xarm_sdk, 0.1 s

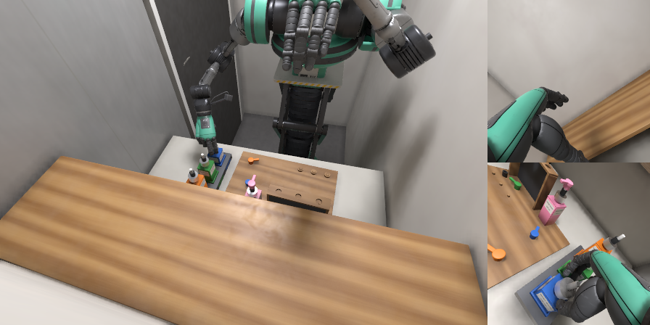R 390 -316 120, -1 -1 -100, 93 38 -1, 40, tips 14 19 124, 24 74 125, 6 74 125, -10 41 58, -22 39 53. L 582 2 625, 50 0 -87, -87 0 -50, 96, tips 15 12 123, 21 -106 124, 4 -106 125, -13 -107 122, -28 -104 102. Base. Camera 980 46 855, -57 -23 -78, -28 96 -8
right.set_servo_cartesian([389.9, -316.3, 119.6, -179.2, 0.5, 112.1])
right.set_gripper_position(351)
right.move_thumb(14.3, 19.4, 124.3)
right.move_index(24.3, 74.1, 125.2)
right.move_middle(5.7, 74.1, 125.2)
right.move_ring(-9.7, 40.6, 58.2)
right.move_little(-21.7, 39.1, 53.1)
left.set_servo_cartesian([581.9, 1.6, 624.5, -150.3, 0.0, -89.8])
left.set_gripper_position(850)
left.move_thumb(15.1, 12.0, 123.1)
left.move_index(21.1, -105.6, 124.2)
left.move_middle(4.0, -106.2, 125.3)
left.move_ring(-12.5, -106.9, 121.5)
left.move_little(-28.1, -104.4, 102.2)
base.move(0.0, 0.0, 0.0)

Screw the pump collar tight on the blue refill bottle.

right.set_servo_cartesian([391.1, -316.6, 121.3, -179.6, 0.2, 140.6])
right.set_gripper_position(357)
right.move_thumb(14.5, 18.9, 124.3)
right.move_index(23.4, 75.1, 125.2)
right.move_middle(5.7, 74.3, 125.2)
right.move_ring(-9.7, 40.7, 61.8)
right.move_little(-20.8, 39.2, 55.7)
left.set_servo_cartesian([582.3, 1.7, 624.3, -150.3, 0.0, -89.8])
base.move(0.0, 0.1, 0.0)
